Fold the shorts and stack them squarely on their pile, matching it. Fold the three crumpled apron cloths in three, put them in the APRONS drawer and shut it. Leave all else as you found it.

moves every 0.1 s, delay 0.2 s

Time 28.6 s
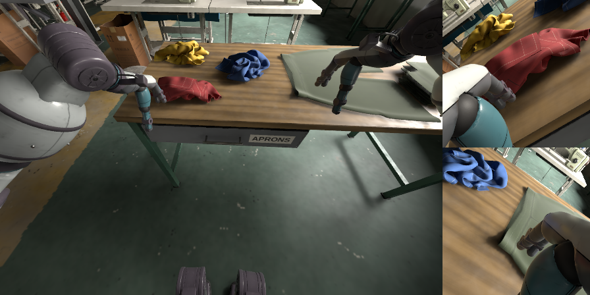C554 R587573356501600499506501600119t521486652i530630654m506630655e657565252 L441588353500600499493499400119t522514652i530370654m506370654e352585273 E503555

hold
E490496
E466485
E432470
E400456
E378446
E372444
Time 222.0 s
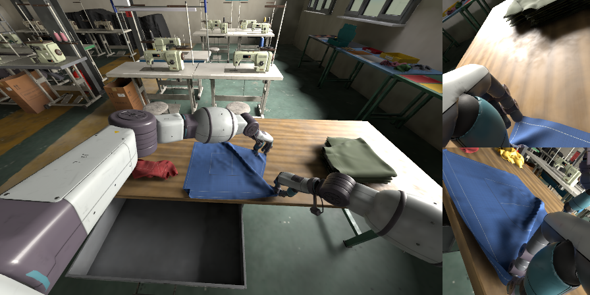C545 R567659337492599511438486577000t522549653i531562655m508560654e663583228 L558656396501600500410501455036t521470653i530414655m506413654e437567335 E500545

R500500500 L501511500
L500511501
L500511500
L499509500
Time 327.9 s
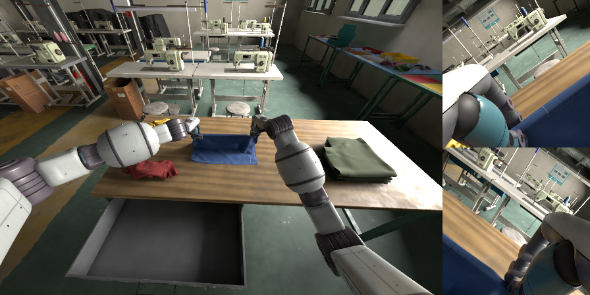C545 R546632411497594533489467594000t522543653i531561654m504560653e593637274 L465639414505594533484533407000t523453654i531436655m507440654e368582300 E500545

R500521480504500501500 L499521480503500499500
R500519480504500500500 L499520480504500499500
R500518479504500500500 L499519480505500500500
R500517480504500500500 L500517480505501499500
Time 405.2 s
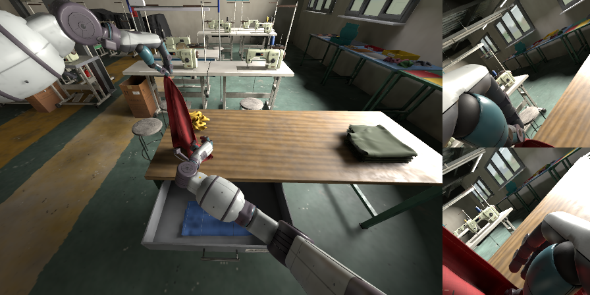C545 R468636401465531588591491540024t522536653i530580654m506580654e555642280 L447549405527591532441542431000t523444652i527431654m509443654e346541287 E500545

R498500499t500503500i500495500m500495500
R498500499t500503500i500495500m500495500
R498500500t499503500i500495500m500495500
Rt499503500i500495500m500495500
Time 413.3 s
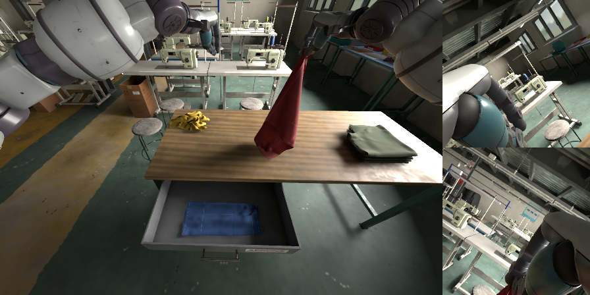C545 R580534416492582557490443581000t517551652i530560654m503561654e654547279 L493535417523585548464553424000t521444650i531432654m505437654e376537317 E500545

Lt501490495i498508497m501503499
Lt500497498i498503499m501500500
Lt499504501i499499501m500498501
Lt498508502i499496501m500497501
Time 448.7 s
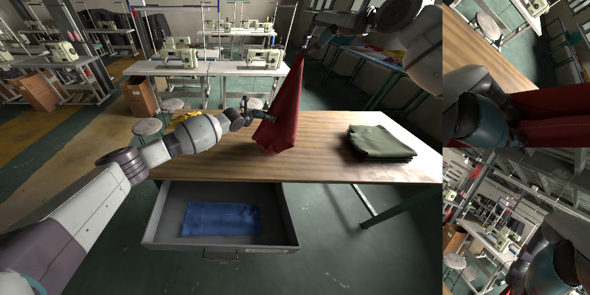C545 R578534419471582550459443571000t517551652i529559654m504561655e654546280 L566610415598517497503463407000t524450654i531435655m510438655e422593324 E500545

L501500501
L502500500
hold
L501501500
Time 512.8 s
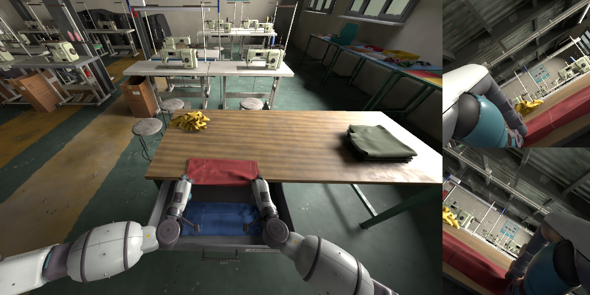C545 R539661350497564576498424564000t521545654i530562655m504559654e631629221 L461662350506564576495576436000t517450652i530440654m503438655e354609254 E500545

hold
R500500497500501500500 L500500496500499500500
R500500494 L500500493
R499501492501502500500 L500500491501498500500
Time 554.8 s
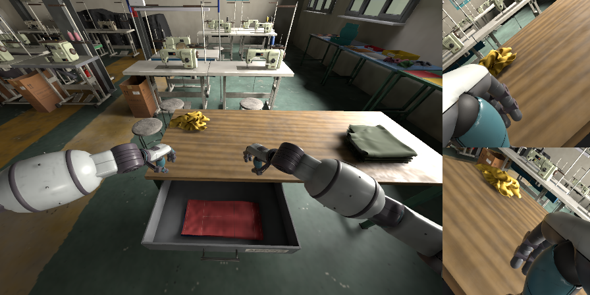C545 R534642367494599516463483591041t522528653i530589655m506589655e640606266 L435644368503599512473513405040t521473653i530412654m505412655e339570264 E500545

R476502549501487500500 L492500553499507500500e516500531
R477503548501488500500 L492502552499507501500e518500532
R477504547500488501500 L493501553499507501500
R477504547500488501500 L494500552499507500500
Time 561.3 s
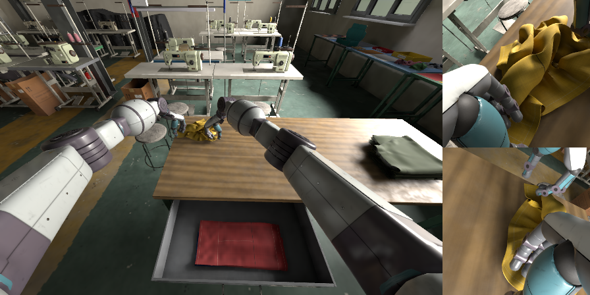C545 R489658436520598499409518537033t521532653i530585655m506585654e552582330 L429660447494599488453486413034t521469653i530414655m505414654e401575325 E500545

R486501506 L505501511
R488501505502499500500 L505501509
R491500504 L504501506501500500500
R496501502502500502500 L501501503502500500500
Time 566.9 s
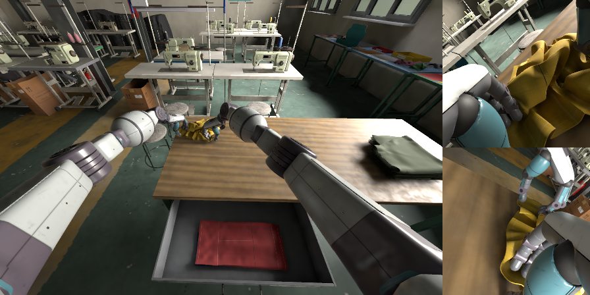C545 R484662438502600505408500539032t521532653i530585655m506584655e554588328 L432663455507599512453513413044t521476653i530412654m506412654e397585320 E500545

Rm500501499 L500503502493500504500t501489499i500506499m500503500
L500502502494500504500t501485498i500508499m500504499
Lt501490498
Ri500501500 Lt500496500i500502500m500503500
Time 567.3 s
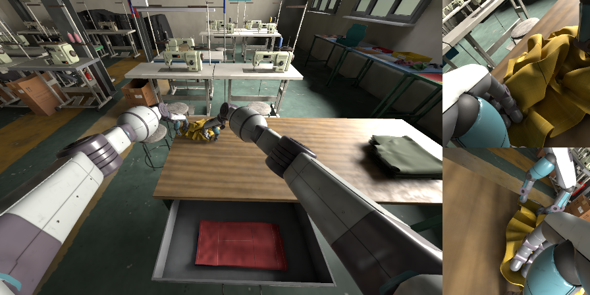C545 R483662438502600505408500539032t521532653i530584655m506585654e553588328 L432664455502600502453503412035t522470653i530416654m506413654e405581324 E500545

Lt500501500
Rm500500501 Lt500503501
Ri500502500 Lm500501500
hold
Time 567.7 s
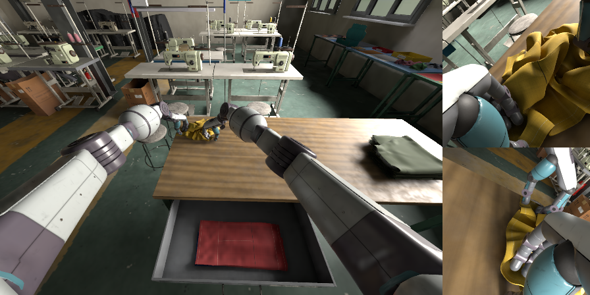C545 R484662438502600505408500539032t521532653i530584654m506585655e554588328 L432664455500600500453500412027t522465652i530419654m506417654e408580326 E500545

Lt500502501i500499501
hold
Ri500501501
Li500501500
Lt500499500m500501501
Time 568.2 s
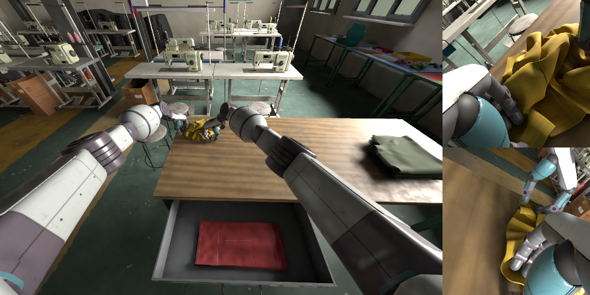C545 R484662438502600505408500539033t521532653i530585654m506585655e553588328 L432664455500600500453500412029t522467653i530418655m506417654e407580326 E500545

L500502501
L500504501m500501500
R501504500 L500505500m500501500
L500505500
hold
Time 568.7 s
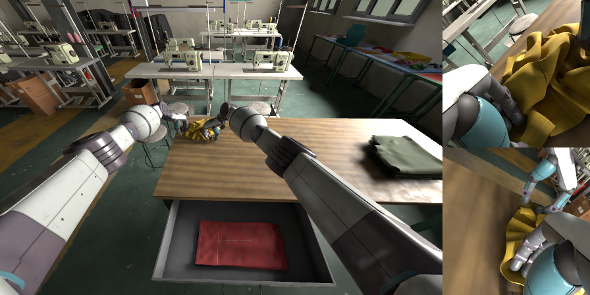C545 R484662438502600505408500539033t521532653i530585655m506585655e553588328 L432664456500600500453500412027t522467653i530419655m506419654e408580326 E500545

R500505501
hold
Ri501501500
hold
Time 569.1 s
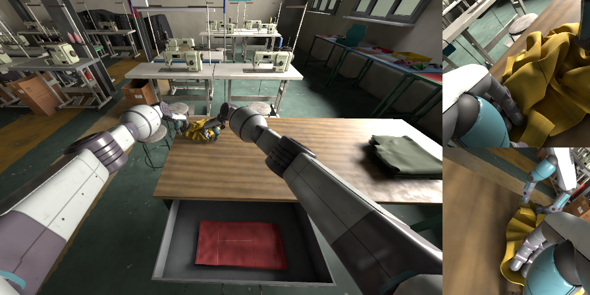C544 R483662438502600505408500539033t521532653i530585655m506585655e553588328 L432664456500600500453500412027t522467653i530419655m506419655e409580327 E500545

Rm500501499
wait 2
Lt500498500i500501500m500501500
Rt500504500i500497500m500497500 Lt501488497i500508498m500504498
Ri500496500m500497501 Lt502475493i500516495m500508497
Rt500504500m500497501 Lt504465487i500522492m500512496
Rt500503500i500496500m500496500
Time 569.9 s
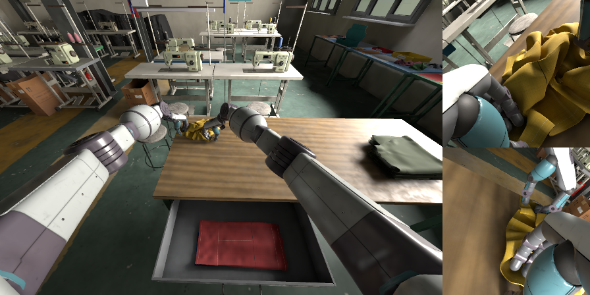C544 R483662438502600505408499539030t521533653i530584654m506584654e553588328 L432665456500600500453500412018t522461652i530424653m506421653e409580326 E500545

R502504500t500503500i500496500m500495500 Lt502479491i499515495m501507498
Rt500503500i500496500m500495500 Lt502479491i499516494m501505499
Rt500503500i500496500m500496500 L500504500t502478491i499517494m500505499
Rt500503500i500496500m500495500 Lt503476490i500519493m500506499
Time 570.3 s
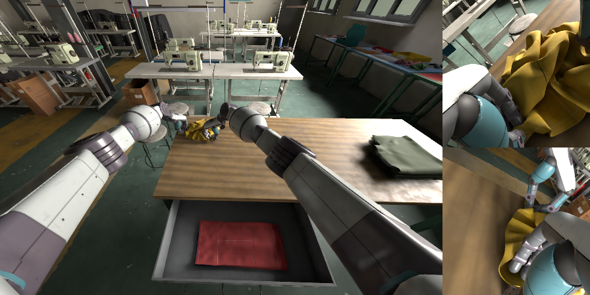C544 R483662438502600505408500539021t522538653i530580654m506579654e553588328 L432665456500600501453501412000t523449649i530430652m506432651e409580326 E500545

Rt500503500i500495500m500495500 Lm500506498
Rt500503500i500495500m500495500 Lt503475489i499521492m500507498
Rt500504500i500495500m500495500 Lt503474488
R501505501i500495500m500495500 Li499521491m501507497
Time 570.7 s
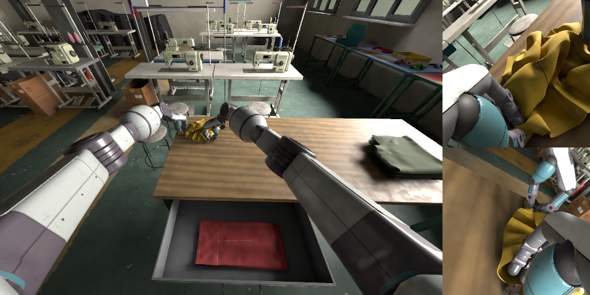C544 R483662438502600505408500539013t522541653i530575655m506573655e553588328 L432665456500600501453501412000t523448650i531431653m506433652e408581326 E500545

Rt500504500i500495500m500495500 Lt504473488i500522491m501507497
Rt499504500i500495500m500495500 L499505501
Rt499504500i500495500m500495500 Lt503473488
Rt500504500i500495500m500494500 L499505500t505472487i502522490m500508496
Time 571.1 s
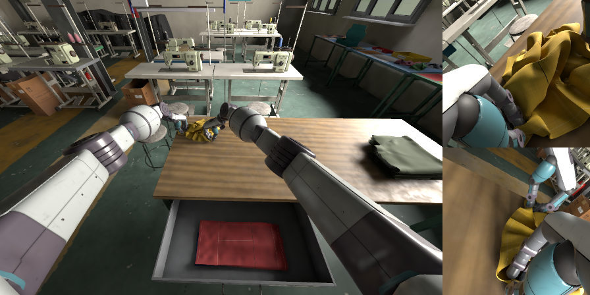C544 R483662438502600505408500539003t522545653i530569655m506567655e553588328 L432665456500600501453501412000t521449650i529431654m506434652e408581326 E500545

Rt500505500i500494500
R501506500t500506499i500497499 Li499523490
Rt500507498i500495498m500496498 L500504501i492518492
R501505500t502522492i499485494m501492496 Li490515493
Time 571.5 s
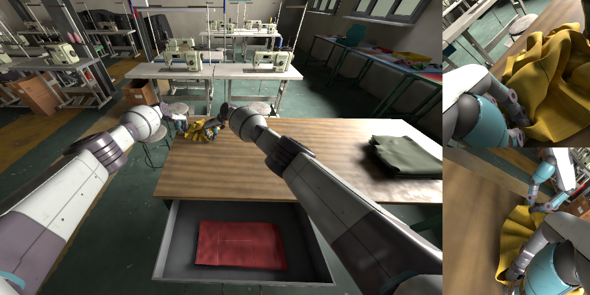C544 R483662438502600505408500539000t521546654i530565655m506563656e553588328 L432665456500600501453501412000t522447650i538436652m505434652e408581326 E500545

Rt504535485i498477490m501487493 Lt504473487m502509496
Rt505540481i498473487m502486492 L499504500t506474488i497519491
hold
Rt506536483i497476488 L499505500
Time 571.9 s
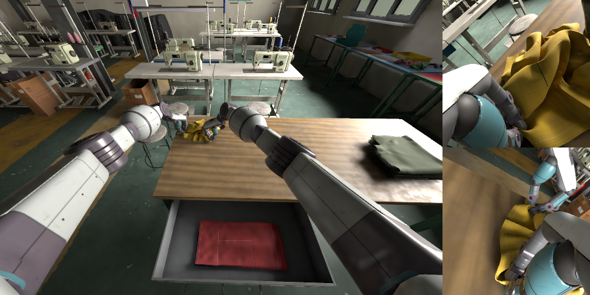C544 R483662438502600505408500539000t521549653i531563655m504560654e553588328 L432665456500600501452501412000t518446649i530435653m505433653e409580326 E500545

Rm503489494 L499505501t509473488
R501505501
hold
hold
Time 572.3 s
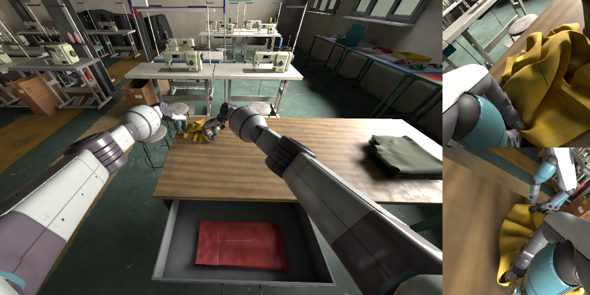C544 R483662438502600505408500539000t519551653i530562654m504560654e553588328 L432665456500600501453501412000t516446650i527434653m506431654e408581326 E500545

hold
hold
R501506501
hold
R501505501
hold
hold
hold
hold
hold
hold
hold
R501506501
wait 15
R501500501500501500500 L499500500500500500500
R501494501500502501500 L499494500
R502485501500503503500 L500485499501499499500i502521490
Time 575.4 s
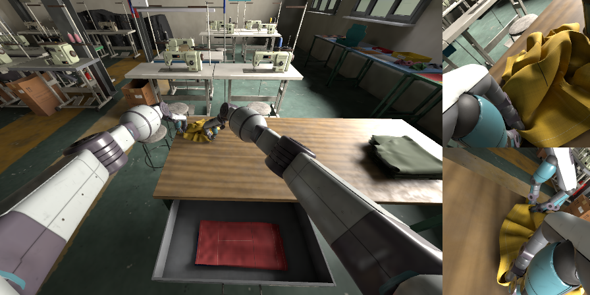C544 R484662438502600505408500539000t519551653i530562654m504560654e554588328 L432664456500600501453501412000t516446650i527434653m506431654e408581326 E500545

R502477500500503504500 L502476498502499499500
R503476499500505504500 L501475496503499498500
R504478500501508504500 L502478495503498498500m500514494
R506482501501509504500 L502483495503497498500
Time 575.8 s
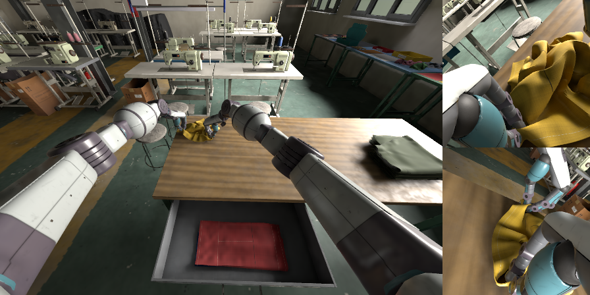C545 R484655438499600505410497543000t519551653i530562654m504559654e559588327 L432657455501600503453503412000t517447650i529435654m507430654e401579324 E500545

R509484501501509505500 L504483495504497498500
R511484501501509505500 L505483494504497498500t509472487e476494489
R513486501501510505500 L506485492504496498500e477494489
R514487502502510505500e525502494 L506486491504496497500e480495489
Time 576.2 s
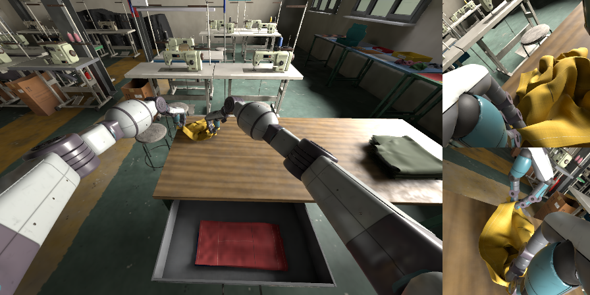C545 R487647438493600507416491554000t519551653i530562654m504559654e569589326 L434649453504600509457509410000t517447650i529435654m505431655e392577319 E500545

R515489502502509505500 L506488491504497497500
R512492502501507504500 L505491493503498498500
R508497501500505502500 L504496495502499499500
R504500501
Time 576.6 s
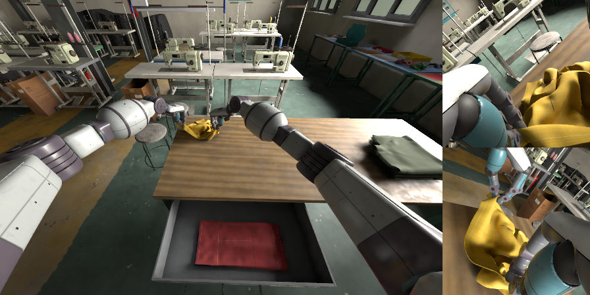C545 R492641439488599511425484564000t519552653i530562654m504559654e579590323 L436642451506599515462516409000t517447650i529435654m505431655e383575315 E500545

hold
R500501500500500501500 L500501500
hold
hold
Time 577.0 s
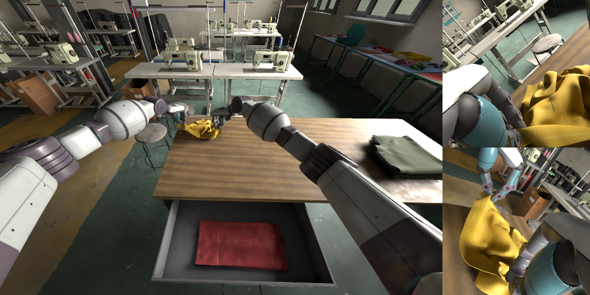C545 R494641439488599511427483567000t519552653i530562654m504559654e581591322 L437642450507599516463517409000t517447650i530435654m505431655e381575314 E500545

hold
hold
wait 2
R502495503501502500500 L500495500501499500500
R504488507502504501500 L500488500502498499500
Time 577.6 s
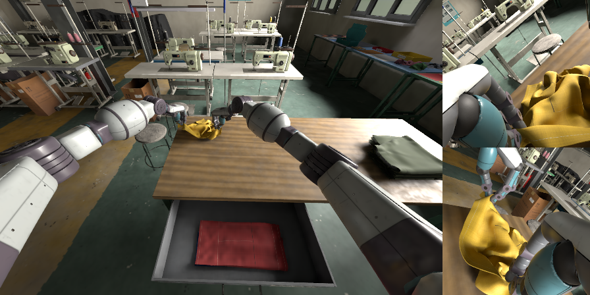C545 R494641439487598511427483567000t519552653i530562654m504559654e582591322 L437642449507599516463517409000t517447650i529435654m505431655e381575314 E500545

R506480510503505502500 L500479501503498499500
R507476512503506503500 L501475501504498499500
R508471515504507503500 L501472502504498499500
R510468517504508503500 L501470503505497498500
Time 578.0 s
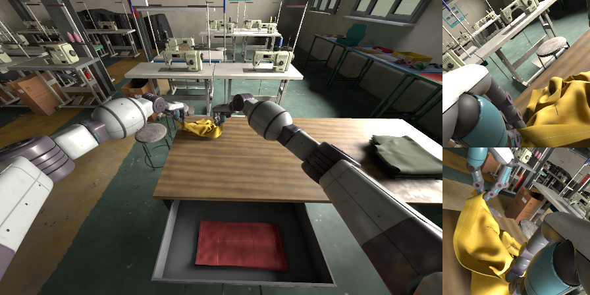C545 R496635442486598515431479570000t519552652i530562654m504559654e583590322 L437636450507598519465520409000t517447650i529435654m505431655e379574313 E500545

R510467517505509503500 L502467504505497498500e492489498
R511468516505509503500 L503467505505497498500e494489499
R510467516504508503500 L503466506505498498500e496490500
R511466516504507503500 L503467507505498499500e498492501
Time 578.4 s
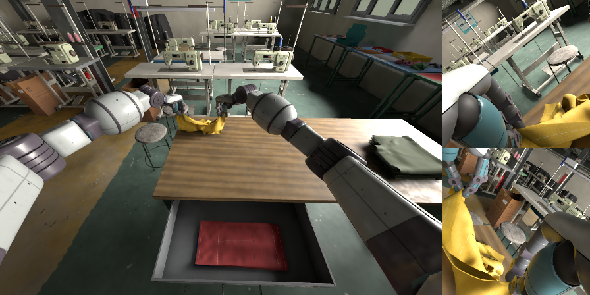C545 R499622449484596522441472576000t519552652i530562654m504559654e585587323 L438623452509596526469528409000t517447650i529435654m505431655e376570312 E500545

R510467515504506503500 L504466509505497499500e501491504
R511468514504506502500 L506467510504497499500
R511465515504505502500e504484505 L507466512504498499500
R511466514504505501500 L508465514504498499500
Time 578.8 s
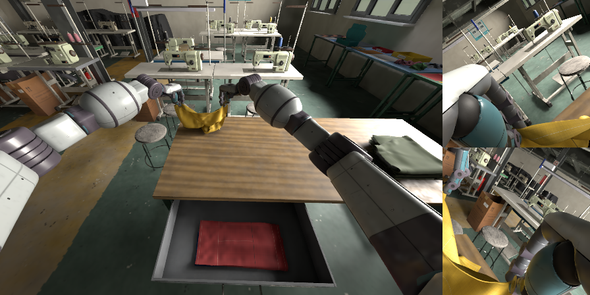C545 R504608456482594529450466579000t519552652i530562655m504559654e587582324 L440609455510594533473534410000t517447650i530435654m505431655e375566312 E500545

R513468514504506502500 L509466515504497499500
R511466514504506502500 L510467517504497499500
R512466514504505502500 L509466517504497499500e513486511
R512465513504505502500 L510466516504498499500
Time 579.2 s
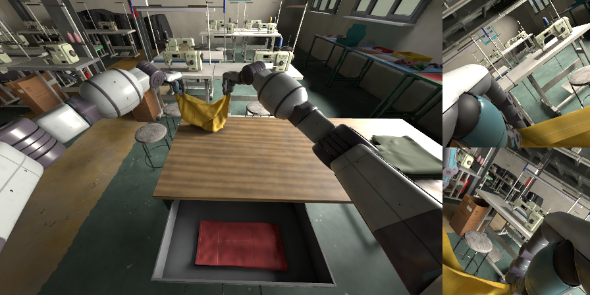C545 R508594462482592535457460581000t517552652i530560654m503560654e588576326 L443594461510592538477539411000t517447650i530435654m505431655e378562316 E500545

R512466513504505502500 L511465516505498500500
R512468514503505502500 L511467516504497500500
R512467515503505502500 L511467516504497499500
R512466515504505501500 L510465516504498499500
